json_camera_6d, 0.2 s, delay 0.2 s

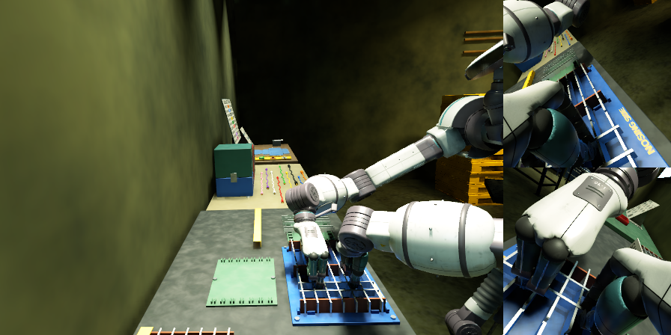R 188 328 927, 5 99 12, -3 13 -99, 0, tips 22 48 152, 25 65 154, 9 56 79. L 287 323 924, 5 96 27, -3 27 -96, 0, tips 22 -49 152, 25 -66 155, 9 -55 79. Base. Camera 558, -4 -98 -20
{"right": {"position": [0.188, 0.328, 0.927], "rotation": [0.998, -0.046, -0.038, -0.032, 0.126, -0.992], "gripper": 0.000, "thumb": [0.022, 0.048, 0.152], "index": [0.025, 0.065, 0.154], "middle": [0.009, 0.056, 0.079]}, "left": {"position": [0.287, 0.323, 0.924], "rotation": [0.998, -0.045, -0.039, -0.025, 0.273, -0.962], "gripper": 0.000, "thumb": [0.022, -0.049, 0.152], "index": [0.025, -0.066, 0.155], "middle": [0.009, -0.055, 0.079]}, "base": [0.000, 0.000, 0.000]}

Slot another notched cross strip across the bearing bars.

{"right": {"position": [0.188, 0.327, 0.928], "rotation": [0.998, -0.047, -0.035, -0.029, 0.127, -0.991], "gripper": 0.000, "thumb": [0.022, 0.047, 0.152], "index": [0.025, 0.066, 0.154], "middle": [0.009, 0.056, 0.079]}, "left": {"position": [0.287, 0.321, 0.924], "rotation": [0.998, -0.044, -0.038, -0.025, 0.273, -0.962], "gripper": 0.000, "thumb": [0.022, -0.048, 0.152], "index": [0.025, -0.067, 0.155], "middle": [0.009, -0.055, 0.079]}, "base": [0.000, 0.000, 0.000]}
